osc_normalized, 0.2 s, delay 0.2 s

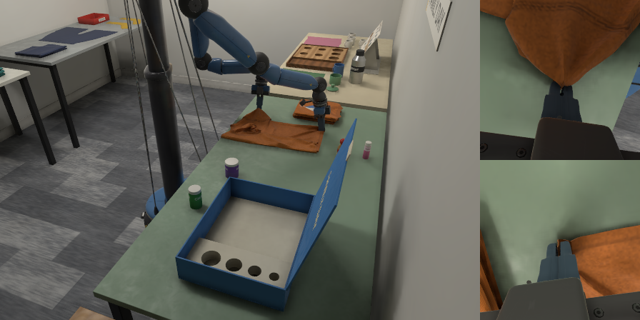R 663 -146 24, 16 -7 -98, -39 -92 0, 3. L 377 76 37, -10 -36 -93, -96 26 0, 2. Base. Camera 157 -1697 881, 5 83 -55, 100 -7 -1

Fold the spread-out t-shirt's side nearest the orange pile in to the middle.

[0.008, 0.000, 0.025, -0.011, -0.032, 0.000, 0.96, 0.002, 0.010, 0.051, 0.024, -0.002, 0.062, 1.00, 0.000, 0.000, 0.000]
